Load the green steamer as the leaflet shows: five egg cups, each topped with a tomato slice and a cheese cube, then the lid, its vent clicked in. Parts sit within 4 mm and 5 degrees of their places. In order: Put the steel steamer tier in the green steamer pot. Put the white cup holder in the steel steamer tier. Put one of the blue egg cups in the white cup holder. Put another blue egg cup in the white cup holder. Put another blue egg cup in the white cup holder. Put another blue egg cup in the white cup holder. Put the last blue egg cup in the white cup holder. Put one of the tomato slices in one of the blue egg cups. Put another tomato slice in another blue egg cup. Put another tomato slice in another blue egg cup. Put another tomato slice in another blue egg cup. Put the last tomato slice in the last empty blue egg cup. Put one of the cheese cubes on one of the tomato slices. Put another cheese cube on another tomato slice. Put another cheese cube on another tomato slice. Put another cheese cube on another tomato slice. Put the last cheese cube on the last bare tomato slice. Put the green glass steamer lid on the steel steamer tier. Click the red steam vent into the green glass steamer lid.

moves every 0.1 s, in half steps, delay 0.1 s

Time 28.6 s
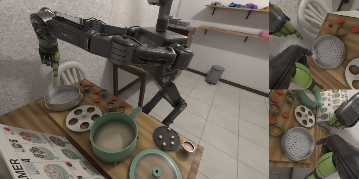C536 R388577422478598503549514414072t515488623i515606624m506543574r490540566l479539560e434544492 L411577382500594465547469417072t515512623i515394624m506457574r490460566l478461560e491537360

hold
hold
hold
R504496500
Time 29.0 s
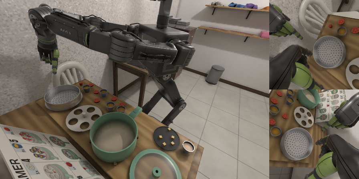C536 R388575422478598503549514414072t515488623i515606624m506543574r490540566l479539560e434541492 L411575382501594465547469417072t515512623i515394624m506457574r490460566l478461560e491534359

Rt500501500i500499500 Lt500499500i500501500
hold
R504500498t500503501i500497501 L504500498t500497501i500503501
R504504498t500502501i500499501 L504504498t500499501i500501501
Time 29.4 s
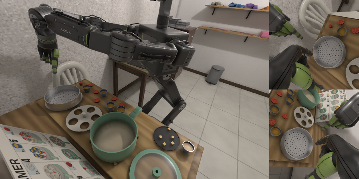C536 R388575423478598503549514414070t515489623i515604624m506543574r490540566l479539560e434541492 L411575382500594465547469417070t515511623i515396624m506457574r490460566l478461560e491534359

R504506498t500503501i500497501 L504506498t500497501i500503501
R504508498t500506502i500493502l500500499 L504508498t500497501i500503501
R504512498t500513503i500487503m500500498r500500498l500500498 L504512498
R504516496t500504500i500499499m500500501r500500499l500499500 L504516496t500494500i500502499
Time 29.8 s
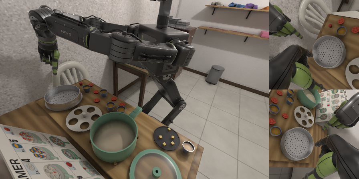C536 R388576422478598503549514414063t515492624i516598626m506543574r490540566l479539560e434542492 L411576382500594465547469417065t515509624i516401626m506457574r490460566l478461560e491535359

R504520496t500502499i500502498m500500501r500500501l500500501 L504518496i500504500
R504524496t500504498i500499498r500500501 L506522496t500490500i500509500
R504526496t500508499 L506524494t500496500
R504526494t500510500 L504526494t500488500
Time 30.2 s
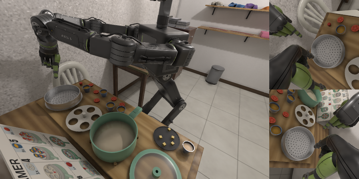C536 R388582422478598503549514414053t515500625i516592627m506543574r490540566l478539560e434544492 L411581381500594465547469417054t515501625i516407627m506457574r490460566l478461560e492538357

R504528494t500511500i500494499 L504528494t500489500i500505499
R504530494t499511500i499490500 L504528494t500490499i500509499
R502530496t500510500i500490500 L504528494t500490500i500510500
R504530496t500509500i500489500 L504530496t500490500i500511500
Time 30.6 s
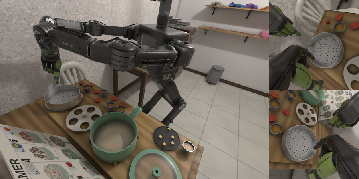C536 R388588421478598503549514414036t515513625i515584626m506543574r490540566l478539560e434548492 L411587380500594465547469417038t515489624i516415626m506457574r490460566l478461560e492541356

R504528496t500508500i500488500 L504528496t500501500i500502500
R504530496t500508500i500487500 L504528494t501489498i501513498m500500499r500500498l501499498
R504530496t500504499i500493499l501500499 L504528494500500502500t500497500i500507500m500500501r500500499l500500499e498510498
R504530498t502517496i502482495m500500497r500500497l501500498 L504528496t499490500i499511500m500500501
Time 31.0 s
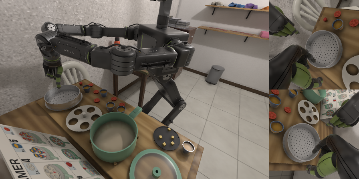C536 R388596420478598503549514414018t515523625i515570626m506543574r490540566l478539560e434552492 L411594379500594465547469417027t515482624i516425625m506457574r490460566l479461560e492545355

R502530498t500504500i500495500m500501500r500500499l501500500 L504528496t499497500i499503500m500500501r500500501
R502528498m500500501r500500501 L504530498t501485497i502514496m500500498r500500499l501500499
R504528498t499496502i499505502l500500501e502508496 L502526498t500497500i500504500m500499500r500500501l501500500
R504526500t500506499i500493498m500500499r500500499l500500499 L504524500t500499501i499501501
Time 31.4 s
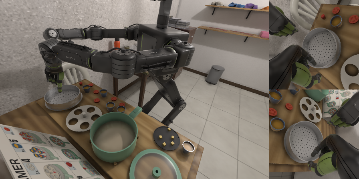C536 R388603419478598503549514414006t515531624i516561625m506544574r490540565l479539559e434555492 L412601378500594465547469417010t515472623i516436624m506457574r490460566l479461559e493548353

R502524502t500501500i500501500m500500499r500501500l500499500 L504522500t499502502m500500501l500500501
R504520500m501500500r500501500l500499500 L504518500t501490497i501510497m500500499r500500499l500499500
R504516498m500500501r500500501l500500501 L504516500t502475491i504524490m500500497r500500497l500500498
R504514500 L504514500t500501501i500498501m500500501r499500500l500500501
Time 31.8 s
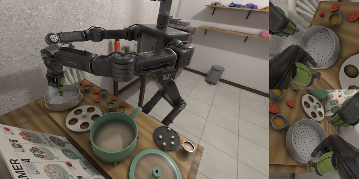C536 R388609419478598503549514414005t515532624i516561625m506544574r490541566l479539559e434557492 L412607378500594465547469417005t515468624i516439625m506456574r490460566l479461559e493551353

R502510500 L502510498t499509503r500500501l500500501
R502506500 L502506500m500500502
R504504500 L504502500
hold
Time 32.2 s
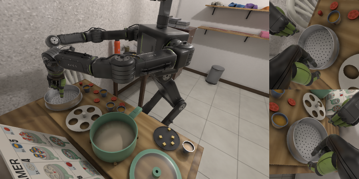C536 R388612419478598503549514414007t515531624i516562626m506544574r490540566l479539560e435559492 L411610378500594465547469417005t515468624i516439625m506456575r490460566l479461560e493553354

hold
hold
R502498500 L502500500
R502506500 L502510500
R502516498 L502522502
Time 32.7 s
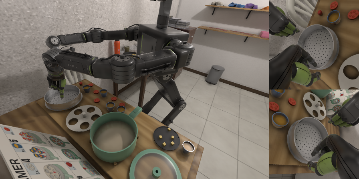C536 R388612419478598503549514414007t515531624i516562626m506544574r490540566l479539560e435559492 L411610378500594465547469417007t515469624i516438626m506456575r490460566l479461560e493553354

R500528498 L502534502
R500534498 L500544502
R502536498 L502546500
R504534498 L502540500
